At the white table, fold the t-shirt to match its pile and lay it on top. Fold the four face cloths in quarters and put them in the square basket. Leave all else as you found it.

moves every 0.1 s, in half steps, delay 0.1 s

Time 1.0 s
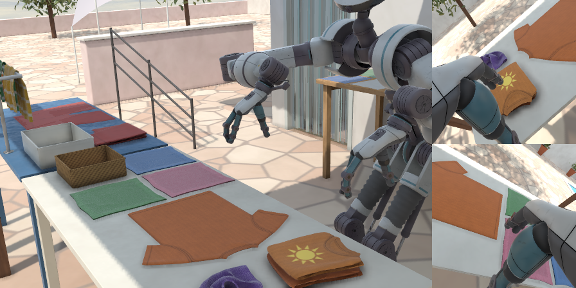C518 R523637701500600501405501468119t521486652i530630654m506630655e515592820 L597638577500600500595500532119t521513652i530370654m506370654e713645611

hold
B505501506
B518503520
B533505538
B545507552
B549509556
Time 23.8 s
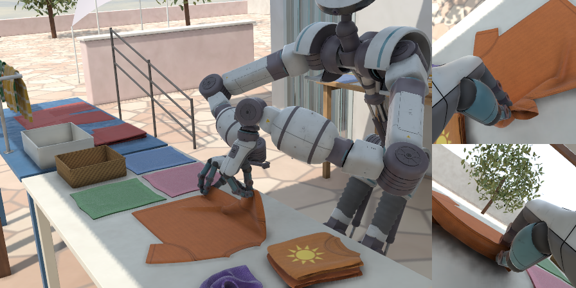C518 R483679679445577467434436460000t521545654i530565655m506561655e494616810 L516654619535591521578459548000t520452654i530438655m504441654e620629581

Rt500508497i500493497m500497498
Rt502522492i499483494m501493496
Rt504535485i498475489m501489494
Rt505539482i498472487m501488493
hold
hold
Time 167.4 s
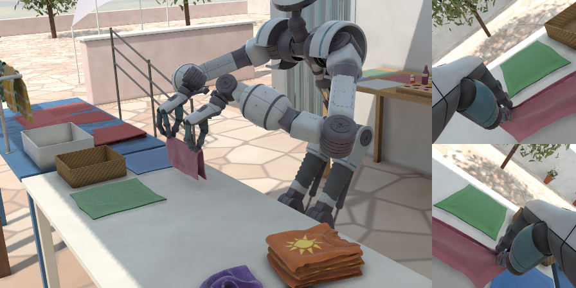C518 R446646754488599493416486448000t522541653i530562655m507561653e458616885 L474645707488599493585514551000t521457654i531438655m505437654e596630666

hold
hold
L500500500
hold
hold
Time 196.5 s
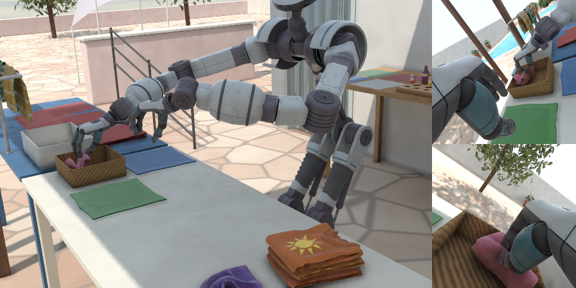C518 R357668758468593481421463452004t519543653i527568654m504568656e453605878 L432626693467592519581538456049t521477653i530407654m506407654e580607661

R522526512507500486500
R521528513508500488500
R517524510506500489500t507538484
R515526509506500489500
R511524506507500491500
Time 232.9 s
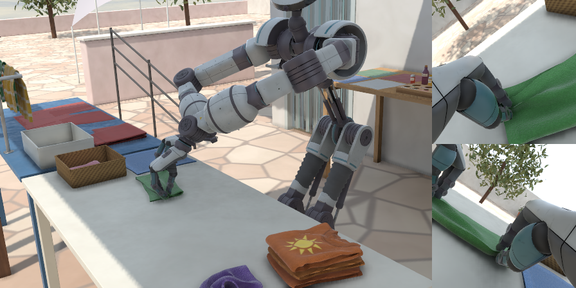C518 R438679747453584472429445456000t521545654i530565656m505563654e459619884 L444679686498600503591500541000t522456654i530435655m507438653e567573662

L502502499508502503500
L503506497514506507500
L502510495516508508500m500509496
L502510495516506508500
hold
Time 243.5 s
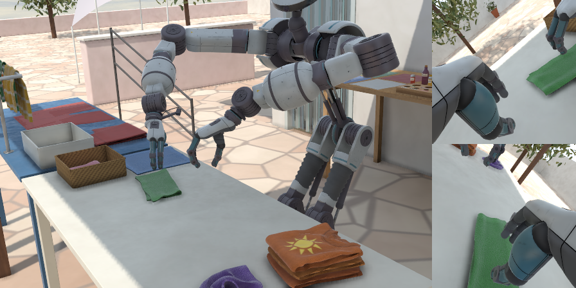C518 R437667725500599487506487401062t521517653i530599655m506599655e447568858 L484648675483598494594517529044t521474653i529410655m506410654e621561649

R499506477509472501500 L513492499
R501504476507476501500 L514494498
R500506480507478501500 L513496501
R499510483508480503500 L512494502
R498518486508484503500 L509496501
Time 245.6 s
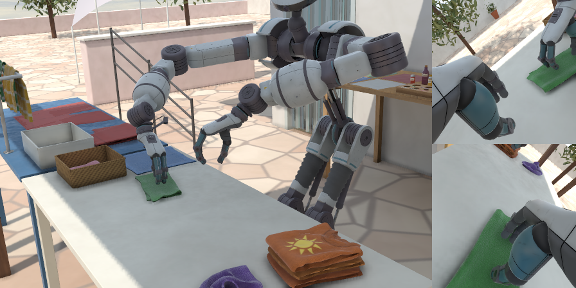C518 R436678717500600499539499408062t521517653i530599655m506599655e449586842 L489646675483598495594518528044t521474653i529410655m506410654e627561649

R499520498500496500500
R499516498500496500500
R498510501
R500504500
hold
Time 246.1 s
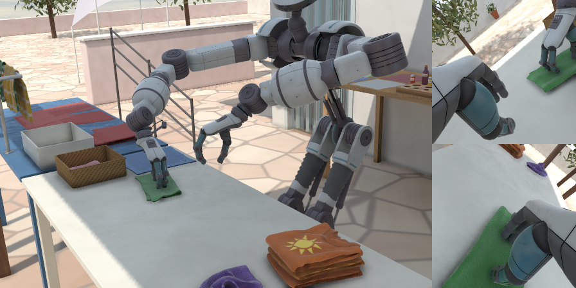C518 R436682716500600499541499409062t522517653i530599655m506599654e449589840 L489646675483598495594518528044t521474653i529410655m506410654e627561649

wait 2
Rt499506500i500496500m500497500
Rt500507500i500495500m500495500
Ri500495500m500495500
Rt500505500i500495500m500495500
Rt500505500i500495500m500495500
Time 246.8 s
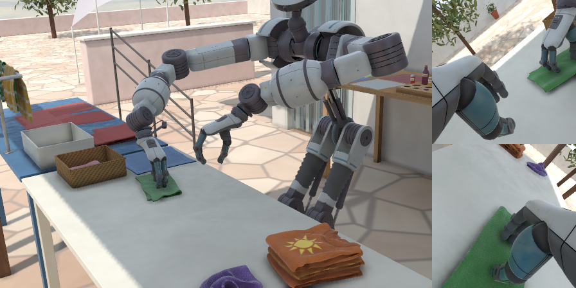C518 R436682716500600499541499409053t521521654i530595655m506595654e449589840 L489646675483598495594518528044t521474653i529410655m506410654e627561649

Ri500495500m500495500
Rt500505500i500495500m500495500
Rt500505500i500494500m500495500
Rt500506500i500494500m500495500
Rt500506500i500494500m500495500
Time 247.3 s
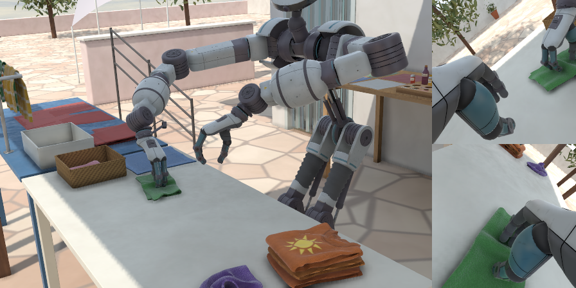C518 R436682716500600499541499409041t521525654i530587655m506587654e449589840 L489646675483598495594518528044t521474653i529410655m506410654e627561649

Rt500506499i500494500m500495500
Rt500507499i500494500m500495500
Rt500506500i500494500m500495500
Rt500505500i500493500m500495500
Rt500505500i500493500m500495500
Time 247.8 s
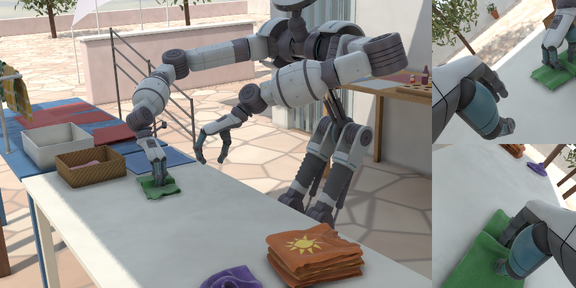C518 R436682716500600499541499409026t521533654i530578655m506579655e449589840 L489646675483598495594518528044t521474653i529410655m506410654e627561649

Rt500507499i500492499m500495500
Rt500507499i500492499m500495500
Rt500507500i500492500m500495500
Ri500494500m500494500
Rt500506500i500492499m500494500
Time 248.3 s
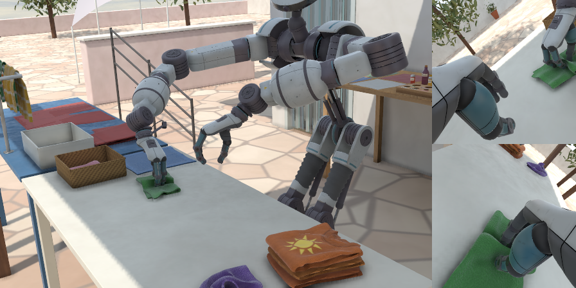C518 R436682716500600499541499409012t521538654i530569656m506572655e449589840 L489646675483598495594518528044t521474653i529410655m506410654e627561649

Rt500508499i500491498m500494499
Rt500504499m500493499
Ri500497499m500494499
Rm500494499
Rt501511497i500493497m500497498
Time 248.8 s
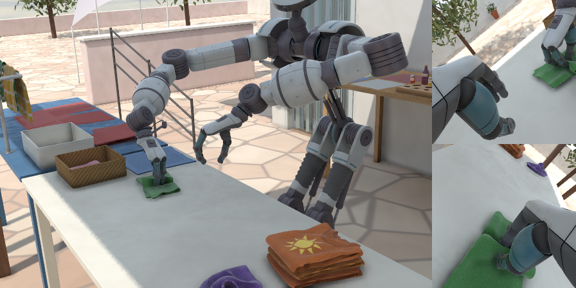C518 R436682716500600499541499409007t521538654i530566656m505566655e449589840 L489646675483598495594518528044t521474653i529410655m506410654e627561649

Rt502525493i499484494m501493496
Rt504537486i498476490m501490494
Rt505540484i498474488m501488494
Rt505539483i498474487
Rt504539483i497474487m501488494
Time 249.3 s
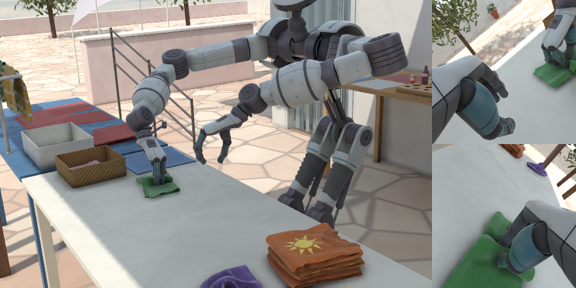C518 R436682716500600499541499409002t522541654i531564655m505564654e449589840 L489646675483598495594518528044t521474653i529410655m506410654e627561649

R500506500t505539483
Rt505539483i498473487
Rm502488494
hold
Rt505540483
hold
hold
Rm501487493
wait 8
R500492500
R498478501500498500500e498480501
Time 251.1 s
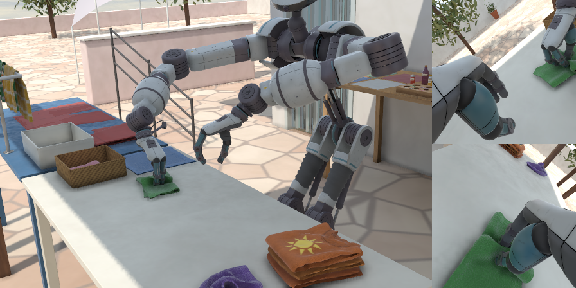C518 R436681716500600499541499409002t522542654i531564655m506564654e449589840 L489646675483598495594518528044t521474653i529410655m506410654e627562649

R497464499
R499452498
R500452500500498500500
R497450499
R497458499e497474503
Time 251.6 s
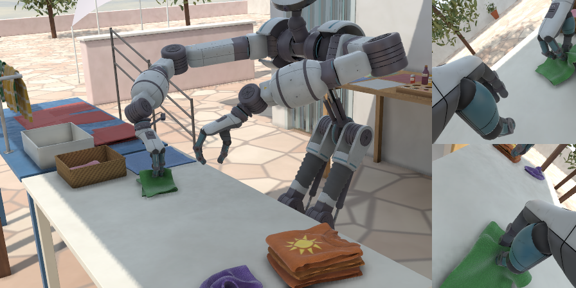C518 R435669716500600499543499410002t522542654i531564655m506564654e449582842 L489646675483598495594518528044t521474653i529410655m506410654e627561649

R497466499
R499482498
hold
R500500500
hold
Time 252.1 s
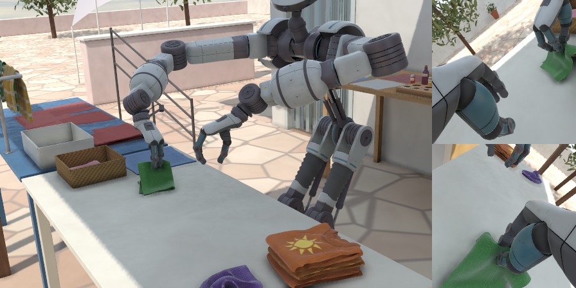C518 R435665716500600499543499410002t522542654i531564655m506564654e448579842 L489646675483598495594518528044t521474653i529410655m506410654e627562649

hold
hold
R499486498499498498500 L498494501499504503500
R498470496497496499500 L496486502498506505500
R498458494497494499500 L496478502499508507500
R500452494497494499500e500478496 L497474503498508510500
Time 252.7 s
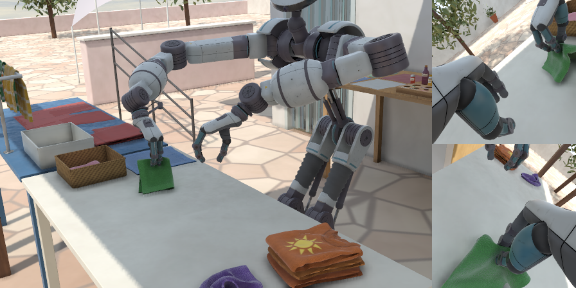C518 R435659715501600498545498411002t522542654i531564655m506564654e448578842 L488643675479598494595521524044t521474653i529410655m506410654e629562649

R500446494497494499500 L496474502498510512500
R500444494497492497500 L494474500498510512500
R500448494497492497500 L494476500498510512500
R497450493497494497500 L494476502499510509500
R498456494497494499500e500482496 L496478502499508509500
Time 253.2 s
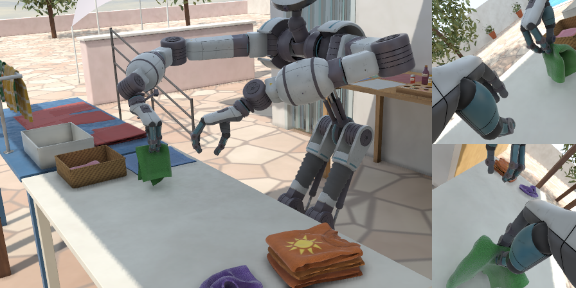C518 R434645713503600495550494414001t522542654i531564655m506564654e448574842 L486636676469595495594531515044t521474653i529410655m506410654e634562649

R498464496e500482496 L498482501499506507500e510496502
R499480498499498498500e501490497 L500490500
R499492498e501498497 L497496499501500502500
hold
hold
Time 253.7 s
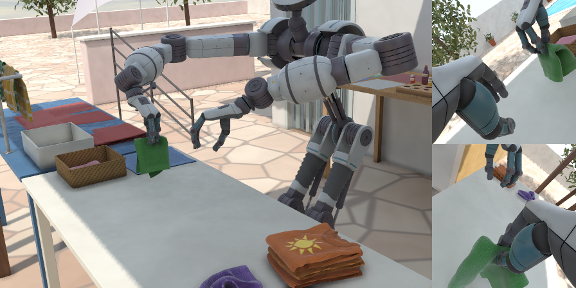C518 R434640712504600494552493415001t522542654i531564655m506564654e448571841 L485634676466594496593534512044t521474653i529410655m506410654e635562649

hold
hold
hold
hold
hold
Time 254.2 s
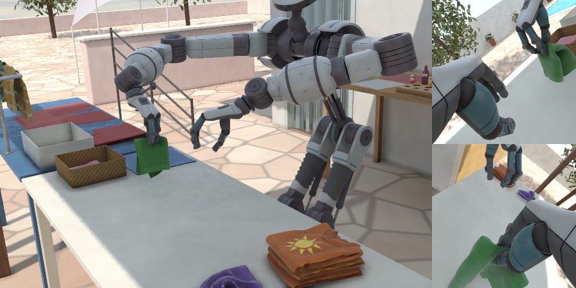C518 R434640712504600494552493415001t522542654i531564655m506564654e448571841 L485634676466594496593535512044t521474653i529410655m506410654e635562649

hold
hold
hold
hold
hold
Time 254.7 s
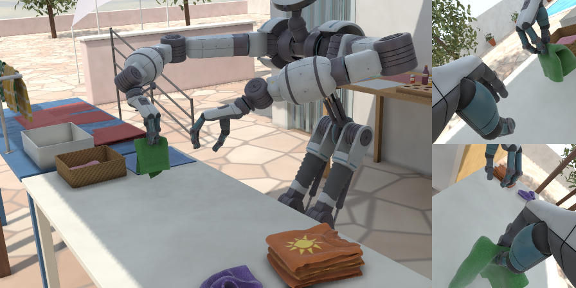C518 R434640712504600494552493415001t522542654i531564655m506564654e448571841 L485634676466594496593535512044t521474653i529410655m506410654e635562649

hold
hold
hold
hold
hold
hold
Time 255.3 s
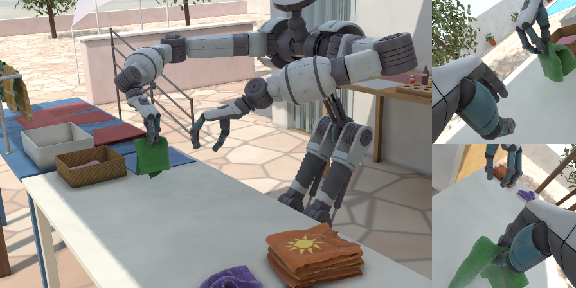C518 R434640712504600494552493415001t522542654i531564655m506564654e448571841 L485634676466594496593534512044t521474653i529410655m506410654e635562649

hold
B501498499
B506493499
B513486499
L494502502 B520479499
B525473498
B528469498
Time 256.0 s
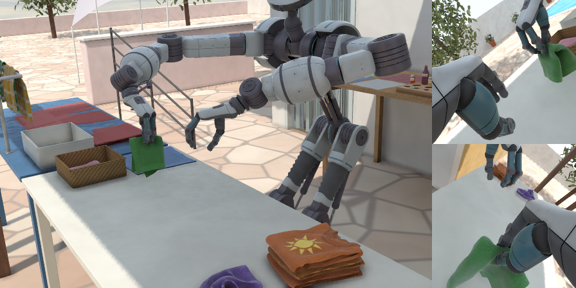C518 R425639715503600494552493415001t522542654i531564655m506564654e437571845 L476633679465594496593535512044t521474653i529410655m506410654e623562652

B529468498
B527470498
B523475498
B517481499
B510489500
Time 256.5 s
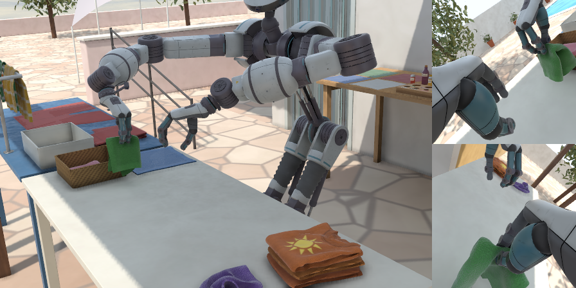C518 R402640723504600494551492414001t522542654i531564655m506564654e418571852 L452634686466594496593534511044t521474653i529410655m506410654e602562658

hold
hold
hold
hold
hold
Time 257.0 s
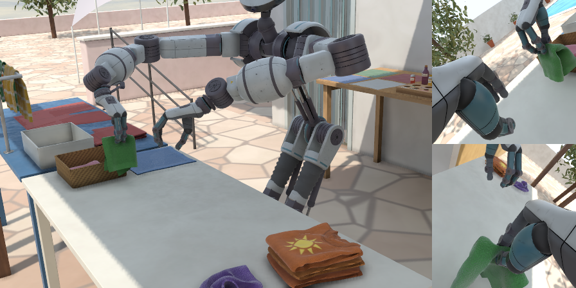C518 R402639723503600494551493414001t522542654i531564655m506564654e417571852 L453633686466594496593535511044t521474653i529410655m506410654e602562658

hold
hold
hold
R504498498
hold
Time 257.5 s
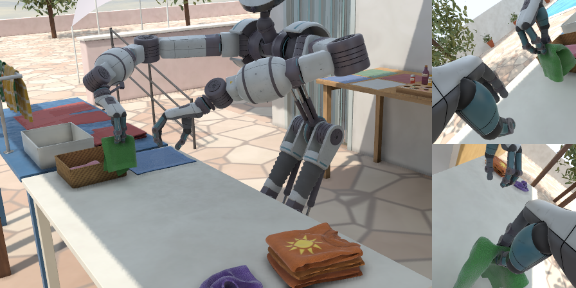C518 R401640723504600494551493414001t522542654i531564655m506564654e417571852 L452634686466594496593534511044t521474653i529410655m506410654e601562658

hold
R498500501
hold
hold
hold
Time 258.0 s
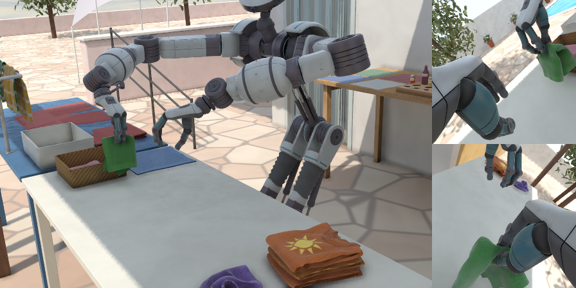C518 R401640723504600494551493414001t522542654i531564655m506564654e417571852 L452634686466594496593534511044t521474653i529410655m506410654e601562658

hold
hold
hold
hold
hold
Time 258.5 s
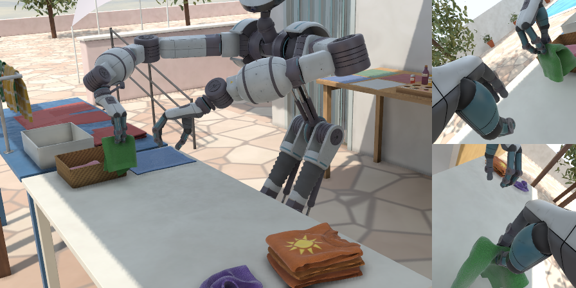C518 R401640723504600494551493414001t522542654i531564655m506564654e417571852 L452634686466594496593534511044t521474653i529410655m506410654e601562658

hold
R491506495497500499500 L499500503
R480514489497500497500 L498500505
R473522487494498496500 L495500509
R470524486494498496500 L492498512
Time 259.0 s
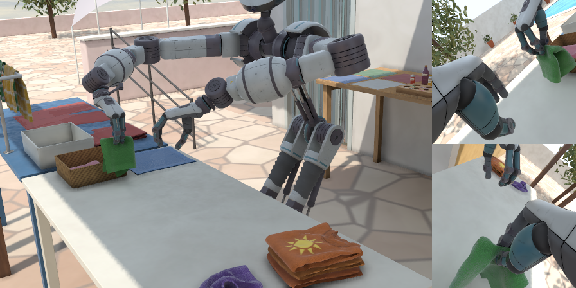C518 R398642721505599491551490415001t522542654i531564655m506564654e417575849 L452634687466594496593535511044t521474653i529410655m506410654e601562658

R471524488494500496500 L491498519
R473524492491500495500 L490496522
R472526496490500496500e503532492 L489496526499498498500
R471530503490500496500e502532495 L487496531
R467532514489500494500e503536503 L483494542501500497500
